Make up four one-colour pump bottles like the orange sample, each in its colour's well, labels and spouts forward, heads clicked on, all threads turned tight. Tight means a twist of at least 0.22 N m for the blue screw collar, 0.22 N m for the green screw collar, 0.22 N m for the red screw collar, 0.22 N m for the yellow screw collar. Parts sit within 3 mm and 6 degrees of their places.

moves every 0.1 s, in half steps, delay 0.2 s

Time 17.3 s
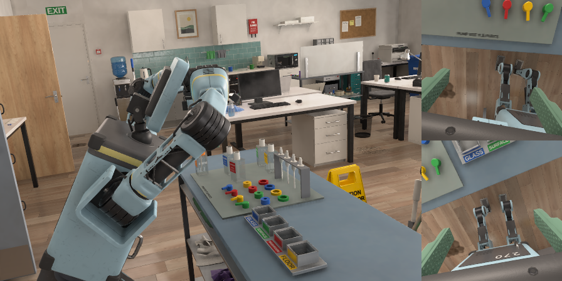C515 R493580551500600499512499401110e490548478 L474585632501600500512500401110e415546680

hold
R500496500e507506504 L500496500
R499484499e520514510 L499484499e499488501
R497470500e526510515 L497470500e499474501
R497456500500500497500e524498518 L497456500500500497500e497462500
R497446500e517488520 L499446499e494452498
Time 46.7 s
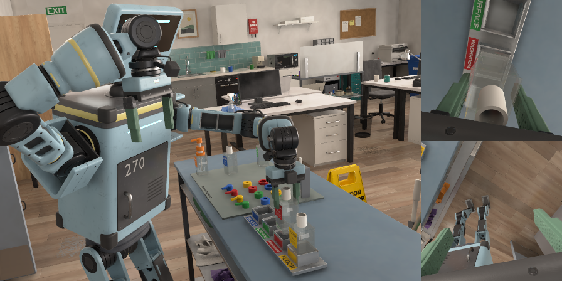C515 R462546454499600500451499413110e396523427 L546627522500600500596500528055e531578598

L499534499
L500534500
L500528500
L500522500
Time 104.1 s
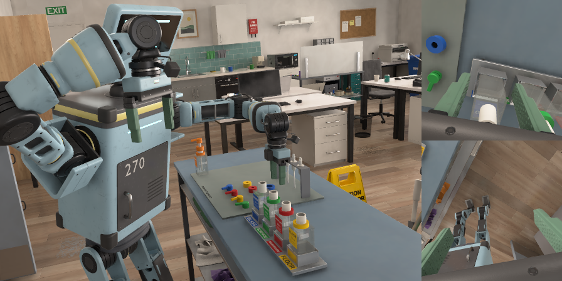C515 R462546454499600500451499413110e396523427 L549627576499600499528500404058e523568647

L512540598
L506538599
L502538598
L498538599
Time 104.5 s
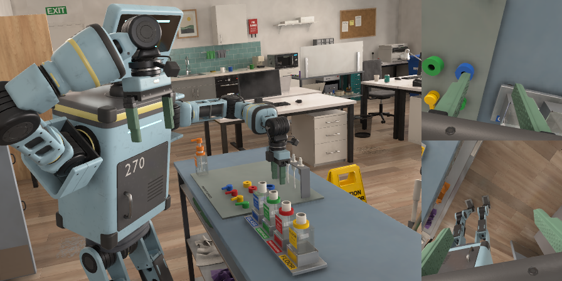C515 R462546454499600500451499413110e396523427 L553636598499600499528500404058e514569661

L493538598
L492538600501498499500
L491538598
L490538593
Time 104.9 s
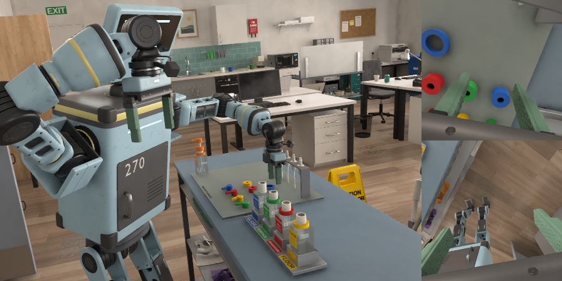C515 R462546454499600500451499413110e396523427 L552644620499600500528500404058e503569673

L493538584
L494532567
L494524543
L497514521
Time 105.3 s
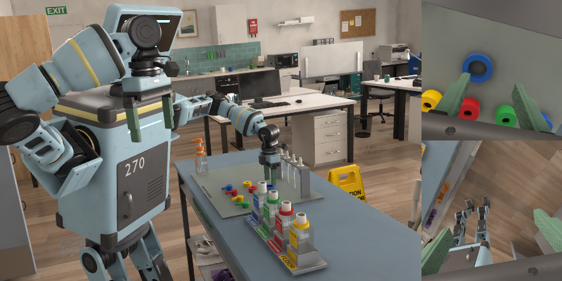C515 R462546454499600500451499413110e396523427 L550652639499600500528500404058e494567680

L499506507
hold
hold
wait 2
L503512500499502499500
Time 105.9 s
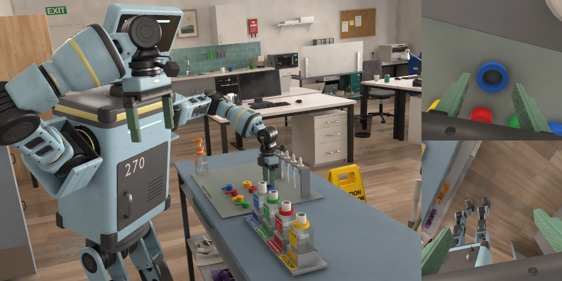C515 R462546454499600500451499413110e396523427 L549655644499600500528500404058e492566681

L506524500
L503528500
L500526500
L500516500
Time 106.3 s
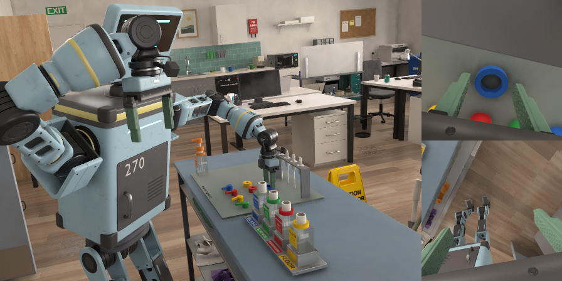C515 R462546454499600500451499413110e396523427 L550658644500600500528500404058e493567680

hold
hold
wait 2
L500500500500500500460
L500500500500500500460
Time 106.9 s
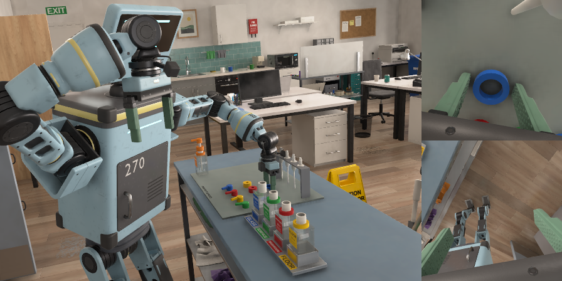C515 R462546454499600500451499413110e396523427 L550661644500600500528500404058e494568680

L500500500500500500460
L500500500500500500490
L500494500500500500490
L500482500500500500490
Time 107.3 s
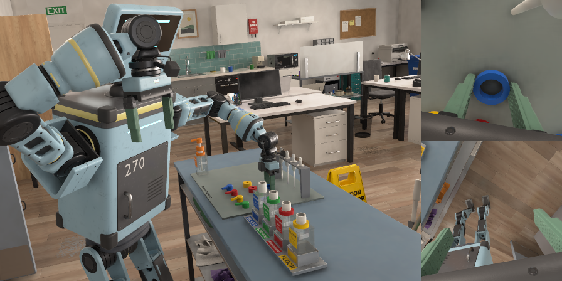C515 R462546454499600500451499413110e396523427 L550661644500600500528500404045e494568680

L498462493
L496440480497500503500
L492428461498500506500
L486430440499500507500
